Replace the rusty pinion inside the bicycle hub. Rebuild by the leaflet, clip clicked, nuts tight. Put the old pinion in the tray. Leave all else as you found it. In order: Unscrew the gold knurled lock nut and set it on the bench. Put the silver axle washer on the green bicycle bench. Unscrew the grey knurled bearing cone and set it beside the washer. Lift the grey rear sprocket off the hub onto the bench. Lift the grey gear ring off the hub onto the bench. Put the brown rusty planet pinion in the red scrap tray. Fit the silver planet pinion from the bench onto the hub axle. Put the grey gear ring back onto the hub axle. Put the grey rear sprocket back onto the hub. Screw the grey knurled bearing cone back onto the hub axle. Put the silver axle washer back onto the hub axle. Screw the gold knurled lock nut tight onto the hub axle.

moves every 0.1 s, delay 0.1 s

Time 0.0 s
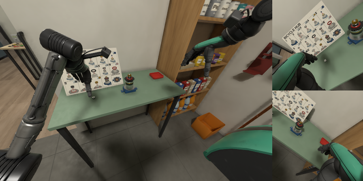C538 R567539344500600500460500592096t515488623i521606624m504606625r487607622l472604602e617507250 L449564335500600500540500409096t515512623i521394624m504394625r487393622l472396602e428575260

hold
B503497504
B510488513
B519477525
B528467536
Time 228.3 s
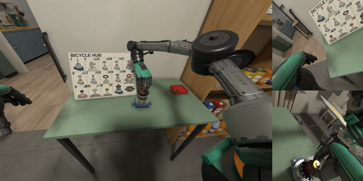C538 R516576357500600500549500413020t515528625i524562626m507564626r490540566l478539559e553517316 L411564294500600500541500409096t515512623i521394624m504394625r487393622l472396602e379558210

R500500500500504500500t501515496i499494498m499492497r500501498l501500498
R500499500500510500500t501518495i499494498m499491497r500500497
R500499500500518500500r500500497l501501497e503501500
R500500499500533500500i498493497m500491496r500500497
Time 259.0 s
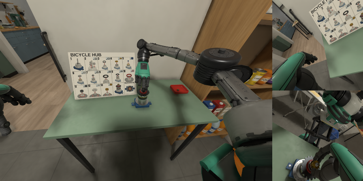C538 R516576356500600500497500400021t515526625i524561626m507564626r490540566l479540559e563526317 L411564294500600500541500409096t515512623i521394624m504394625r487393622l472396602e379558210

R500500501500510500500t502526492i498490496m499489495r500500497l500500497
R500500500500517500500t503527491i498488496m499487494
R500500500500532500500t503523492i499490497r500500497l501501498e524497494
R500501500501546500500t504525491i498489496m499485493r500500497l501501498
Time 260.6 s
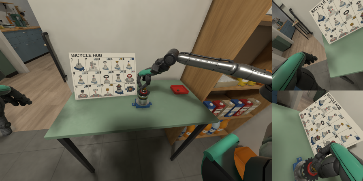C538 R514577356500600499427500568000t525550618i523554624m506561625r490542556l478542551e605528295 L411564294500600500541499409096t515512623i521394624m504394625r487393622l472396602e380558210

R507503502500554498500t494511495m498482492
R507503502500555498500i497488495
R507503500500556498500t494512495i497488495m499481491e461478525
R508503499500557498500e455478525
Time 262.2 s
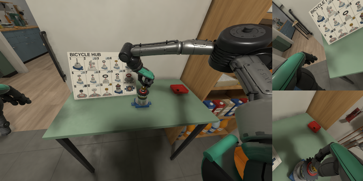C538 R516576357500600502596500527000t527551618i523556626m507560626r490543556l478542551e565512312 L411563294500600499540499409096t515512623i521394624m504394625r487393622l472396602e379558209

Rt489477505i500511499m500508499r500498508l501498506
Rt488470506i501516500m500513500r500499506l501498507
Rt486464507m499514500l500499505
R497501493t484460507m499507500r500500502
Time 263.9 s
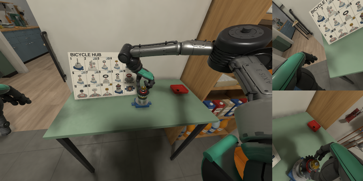C538 R516577356500600500596500528034t515522625i524570626m506571625r490540566l479539560e565513313 L411563294500600500540500409096t515512623i521394624m504394625r487393622l472396602e379558210

R500499499500484500500t501505499i499497500l500500499
R500500499500476500500t500501500i500499500
R500500499500471500500
R500499500500469500500i500501500
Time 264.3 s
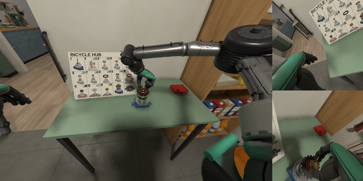C538 R516577356501600500586500552026t515526624i524567626m506568625r490540566l478539559e570512312 L411563294500600500540500409096t515512623i521394624m504394625r487393622l472396602e380558210

R500499500500470500500e524499491
R500500500500481500500l500500501
R500499499500492500500
R500501499
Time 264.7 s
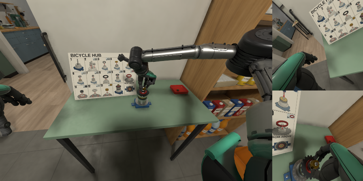C538 R515577356501600500563500577027t515525625i524568626m506568625r490540566l478539560e578513309 L411564294500600499540500409096t515512623i521394624m504394625r487393622l472396602e379558210

hold
Rt500504500i500496500m500498500
Rt500506500i500494500m500496500
R500500500500502501500t500506500i500494500m500495500
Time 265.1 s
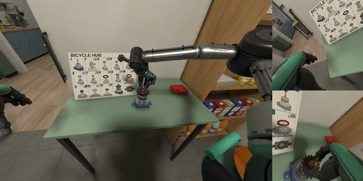C538 R515577356501600500563500578024t515527625i524566626m506567625r490540566l478539560e578513309 L411564294500600499541499409096t515512623i521394624m504394625r487393622l472396602e379558210

Rt500501499i500499499m500495500
R499500500500501500500t500502499i500497499m499500500
R500500500500502499500t501514496i499492498m500496498r500500499l501500499
R500500500500504500500t503524493i498487497m500491496r500500497l501500497
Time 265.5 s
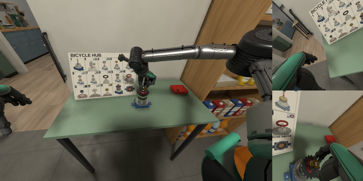C538 R515577356500600500565500576021t514529624i524564626m506564625r490540566l478539560e578513309 L411564294500600500541500409096t515512623i521394624m504394625r487393622l472396602e379558210

R500500500500510500500t503527490i498486495m500489495
R500500500500516500500t504527490i498486495m499488495r500500497l501500497
R500500500500523500500r500500497
R500500500500529500500m499487494r500500497l500500498e477499507
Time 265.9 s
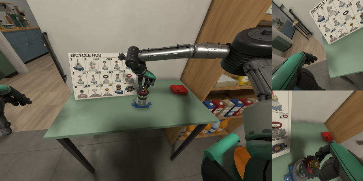C538 R515577356500600500577500564017t513531624i525562625m506564625r490540562l479539556e575513311 L411564294500600500541500409096t515512623i521394624m504394625r487393622l472396602e379558210

R501500500500532500500t507527490r500500497l500500498
R501500499500531500500t509529488i497486495m500485493r500500497l500500498
R501499499500520500500t512530488l500501498
Rt514529488r500501498l500501498
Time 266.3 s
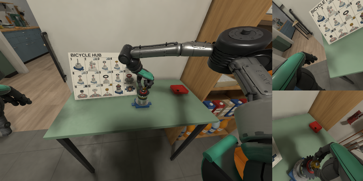C538 R515577356501600500597499526015t507532623i525560625m507565625r491540559l479540553e565514313 L411564294500600499541499409096t515512623i521394624m504394625r487393622l472396602e380558210

Rt516529488m499483492l500501498
hold
R501499499500502501500t517529488i496488495m498483492r499501499l500501499
R501499499500510501500e493496500
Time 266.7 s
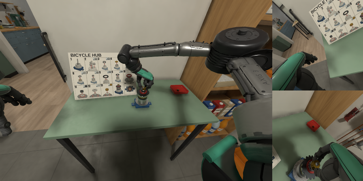C538 R515577357501600500597499524015t507532623i526560625m507565625r490541557l478541551e565514314 L411564294500600499541500409096t515512623i521394624m504394625r487393622l472396602e380558210

R501499499499516500500t519530488r499501499e488492499
R500499499500513500500i495486495r500502499
R500499502i496484494m500488494
hold
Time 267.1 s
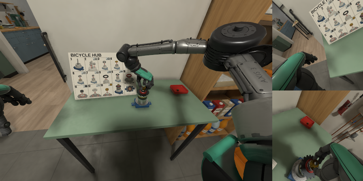C538 R515577356501600500600499509015t510533624i525563626m505561624r490542556l478541551e561512314 L411564294500600500541500409096t515512623i521394624m504394625r487393622l472396602e380558210

Rt518529487i496482493
Rt514522492i496487495m500491496
Rt505508498i499495499m500497499
R500499503500499501500t500499500i501500500m500501500
Rt500499500i500501500m500502500
Rt501498500i500502500m500502500
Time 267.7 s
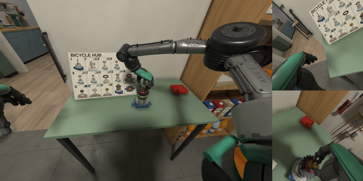C538 R515577356501600500600499509016t509531624i525563626m505562624r490543556l478541551e561512314 L411564294500600500541500409096t515512623i521394624m504394625r487393622l472396602e379558210

R500496501i500503500m500503500
R500492500500499500500t503494500i500505500m500506500r500499501l500499501
R500485500500492500500t505488500i499510500m500511501r500499502l501498503
R501478500500484500500t505484500i499513500m500516501r500498506l501498505
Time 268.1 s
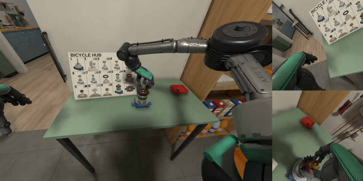C538 R515576356500600500599500510024t509527624i525567626m505566624r490542556l478541551e562511313 L411564294500600499541500409096t515512623i521394624m504394625r487393622l472396602e379558210

R506469497500480500500t503485501i499514500m501516501r500499504l500500504e519484489
R514464494500480500500t502491500m501509500l500500503e528483485
R527465490500480500500r500500502
R537470486500480500500l500500502
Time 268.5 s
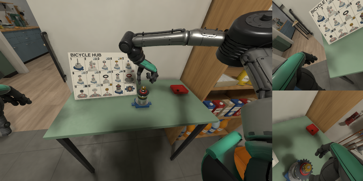C538 R518564355500600500594500534058t514510624i524583626m506584625r490541561l478540556e569506309 L411564294500600499540499409096t515512623i521394624m504394625r487393622l472396602e380558210

R544478484500480500500r500500502
R545484484500479500500r500500502l500500502
R537491486500480499500r500500502
R526495490500481499500r500500502l501500501
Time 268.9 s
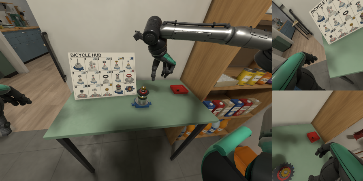C538 R534554349500600500580500560060t515509624i524584626m506584625r490541564l478540558e591509299 L411564294500600500540500409096t515512623i521394624m504394625r487393622l472396602e379558210

R513498495500488499500
R505499498
hold
hold
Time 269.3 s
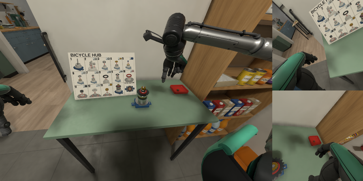C538 R541553347500600501568499574060t515509624i524584626m506584625r490541565l479540559e601515294 L411564294500600500541500409096t515512623i521394624m504394625r487393622l472396602e379558210

hold
hold
hold
hold
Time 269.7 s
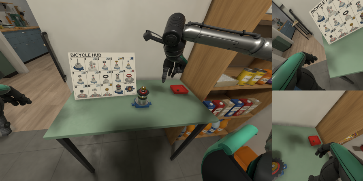C538 R541553347501600501568499573060t515509624i524584626m506584625r490541566l479540559e601515294 L411564294500600500541500409096t515512623i521394624m504394625r487393622l472396602e379558210

hold
hold
hold
hold
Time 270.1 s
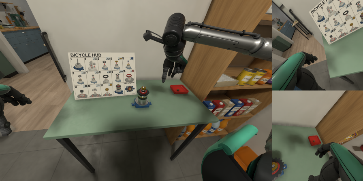C538 R541553347501600500568499573060t515509624i524584626m506584625r490541566l479540559e601515294 L411564294500600500541500409096t515512623i521394624m504394625r487393622l472396602e379558210

done
